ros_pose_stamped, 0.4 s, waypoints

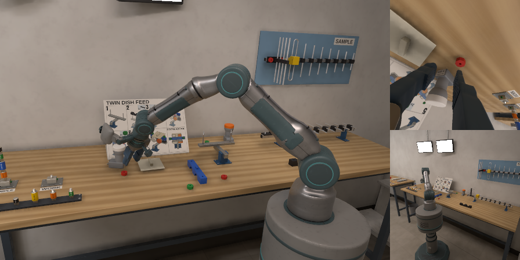R 709 337 70, 53 3 -85, -6 100 -1, 40. Base. Camera -313 943 631, 67 -67 -33, -69 -72 5
pose: {position: {x: 0.7087, y: 0.3369, z: 0.0702}, orientation: {x: -0.029, y: 0.961, z: 0.005, w: 0.275}}
gripper: {position: 0.0401}
base: {forward: 0.0000, left: 0.0000, turn_left: 0.000}

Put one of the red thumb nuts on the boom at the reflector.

pose: {position: {x: 0.7161, y: 0.3621, z: 0.0657}, orientation: {x: -0.030, y: 0.960, z: 0.009, w: 0.278}}
base: {forward: -0.0001, left: -0.0004, turn_left: 0.000}
